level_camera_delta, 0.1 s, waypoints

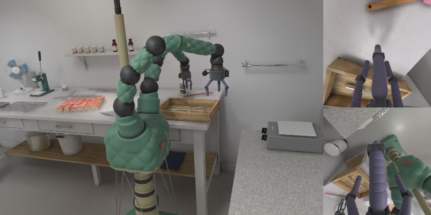R 275 481 1486, 0 100 0, -33 0 -94, 102. L 167 661 2277, 6 99 9, 83 -10 55, 47. Camera 1677, -3 34 94, 100 8 0

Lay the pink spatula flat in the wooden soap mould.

R500500500 L521511568502494499500
